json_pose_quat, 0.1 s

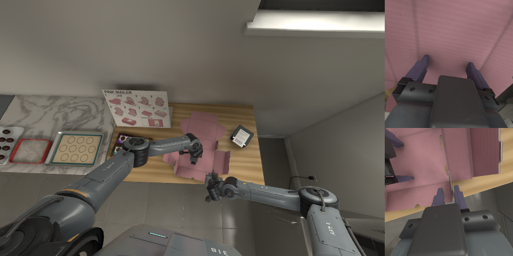R 264 -105 84, 34 0 -94, 0 -100 0, 27. L 372 28 15, 0 0 -100, -100 -1 0, 94. Base. Head 12 69. Camera 215 12 974, 36 8 -93, 21 -98 0
{"right": {"position": [0.264, -0.105, 0.084], "rotation": [0.001, 0.985, 0.002, 0.175], "gripper": 0.027}, "left": {"position": [0.372, 0.028, 0.015], "rotation": [0.001, -0.709, 0.705, 0.001], "gripper": 0.094}, "base": [0.000, 0.000, 0.000], "head": [0.208, 1.199]}

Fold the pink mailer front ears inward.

{"right": {"position": [0.264, -0.106, 0.082], "rotation": [0.001, 0.985, 0.002, 0.174], "gripper": 0.022}, "left": {"position": [0.371, 0.029, 0.005], "rotation": [0.003, -0.708, 0.706, 0.001]}, "head": [0.211, 1.199]}
